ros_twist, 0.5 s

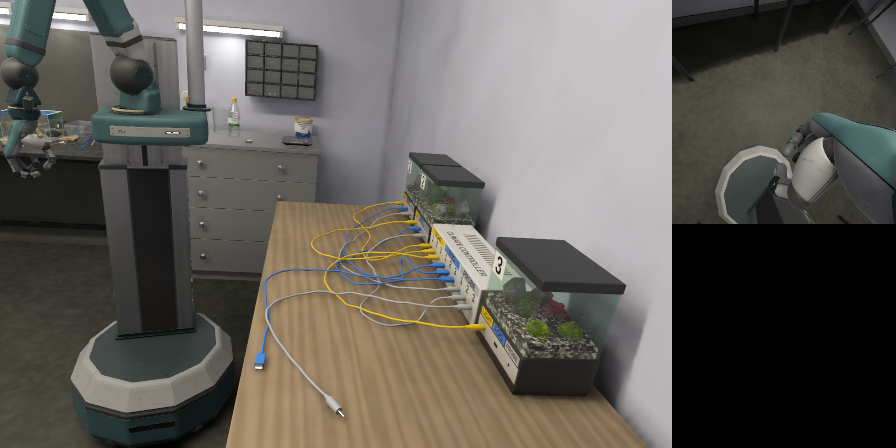R 253 -194 162, -1 57 -82, 6 -82 -57, 5, tips 17 33 106, 18 62 108, 7 44 74. Base. Camera 1486 174 491, -89 29 -35, 28 96 8

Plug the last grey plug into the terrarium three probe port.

twist: {linear: {x: 0.000, y: 0.001, z: 0.000}, angular: {x: 0.00, y: 0.00, z: 0.00}}
gripper: {position: 0.005}
thumb: {thumb_x: 0.000, thumb_y: 0.000, thumb_z: 0.000}
index: {index_x: 0.000, index_y: 0.000, index_z: 0.000}
middle: {middle_x: 0.000, middle_y: 0.000, middle_z: 0.000}
cmd_vel: {linear: {x: 0.110, y: 0.007}, angular: {z: 0.234}}
